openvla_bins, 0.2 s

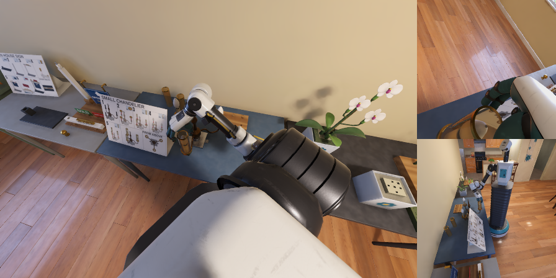R -119 -12 657, -1 54 84, -93 31 -21, 60, tips 15 9 124, 24 84 125, 6 84 125, -10 40 66, -21 39 60. Base. Head -44 57. Camera 1547, 0 -54 -84

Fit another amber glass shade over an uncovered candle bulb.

126 113 110 130 132 132 159 128 128 128 128 128 128 128 128 128 128 128 128 128 128 128 128 128 128 128 128
